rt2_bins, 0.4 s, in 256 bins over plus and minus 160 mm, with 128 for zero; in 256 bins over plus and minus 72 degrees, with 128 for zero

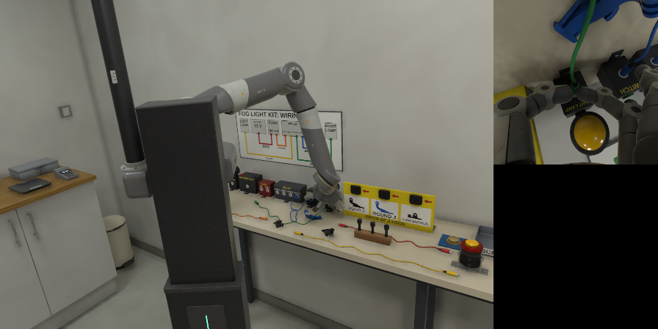R 453 -453 42, 69 -11 -72, 54 74 40, 4, tips 0 -16 159, 30 94 177, 0 11 161, -30 94 177. Base. Camera -985 -242 733, 95 9 -31, 6 -99 -10

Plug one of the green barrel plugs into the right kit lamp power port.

0 130 126 128 128 128 128 255 128 133 124 128 128 128 128 121 122 128 128 128 128 128 128
